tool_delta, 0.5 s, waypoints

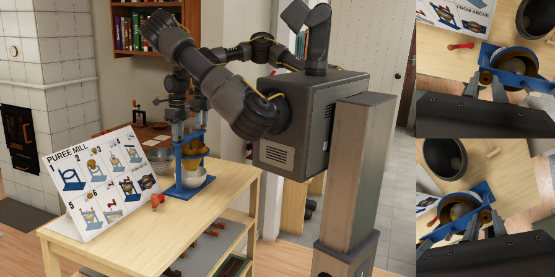R -24 432 1476, 0 100 0, 69 0 72, 27. L -111 433 1314, 0 100 0, 46 0 89, 27. Base. Camera 680, 0 32 95, 100 -1 0

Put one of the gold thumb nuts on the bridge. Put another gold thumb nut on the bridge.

R500501501500500476521 L500500501500500477521 B500500500
